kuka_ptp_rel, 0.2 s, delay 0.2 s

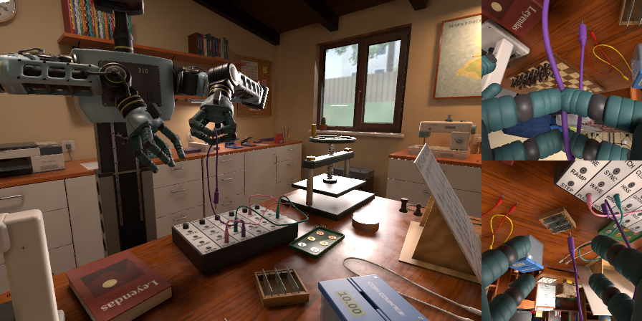R joints 79 43 -89 120 53 -64 -40, 490 -42 1029, 48 32 -81, -56 83 -1, 47, tips 19 -32 131, 19 31 131, -19 32 131, -19 -32 131. L joints 70 45 -72 110 -113 59 118, 536 49 1065, 43 -48 -76, 63 77 -12, 0, tips 19 4 108, 19 -6 107, -19 -5 109, -19 4 109. Torso joints 775. Base. Camera 1063 -270 1135, -78 60 -18, 61 79 -1

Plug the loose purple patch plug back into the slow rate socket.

R: PTP_REL {A1 -1.12, A2 -1.84, A3 -0.37, A4 -1.78, A5 -2.23, A6 0.16, A7 1.62}
R: GRIP(47.3)
L: PTP_REL {A1 -2.73, A2 2.71, A3 1.75, A4 -1.23, A5 9.76, A6 -6.44, A7 -16.14}
L: GRIP(0.3)
